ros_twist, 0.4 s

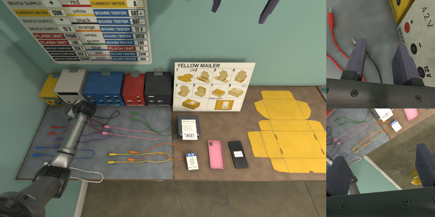R 613 25 643, 0 0 -100, 0 -100 0, 94. L 352 670 86, -9 84 -54, 99 11 0, 40. Base. Camera 219 28 823, 43 21 -88, 43 -90 0

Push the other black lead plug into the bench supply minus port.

right_twist: {linear: {x: 0.000, y: 0.000, z: 0.000}, angular: {x: 0.00, y: 0.00, z: 0.00}}
right_gripper: {position: 0.094}
left_twist: {linear: {x: -0.041, y: 0.036, z: -0.025}, angular: {x: 0.01, y: 0.00, z: 0.70}}
left_gripper: {position: 0.040}
cmd_vel: {linear: {x: 0.000, y: 0.000}, angular: {z: 0.000}}
